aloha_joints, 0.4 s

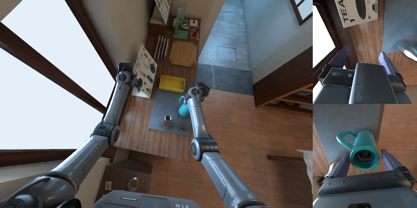R joints 30 -7 -3 56 54 -85 123, 567 -224 1092, 0 1 -100, 16 -99 -1, 94. L joints 33 -1 -4 62 10 -95 -29, 613 224 1155, 0 0 -100, -39 -92 0, 94. Torso joints 786. Base. Camera 216 6 1893, 36 4 -93, 11 -99 0
[0.581, -0.026, -0.067, 1.077, 0.180, -1.660, -0.507, 1.00, 0.528, -0.122, -0.059, 0.981, 0.941, -1.486, 2.153, 1.00, 0.786, 0.000, 0.000, 0.000]

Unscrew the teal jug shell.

[0.581, -0.026, -0.067, 1.077, 0.180, -1.660, -0.507, 1.00, 0.561, -0.180, 0.127, 0.797, 0.778, -1.261, 2.212, 1.00, 0.786, 0.000, 0.000, 0.000]
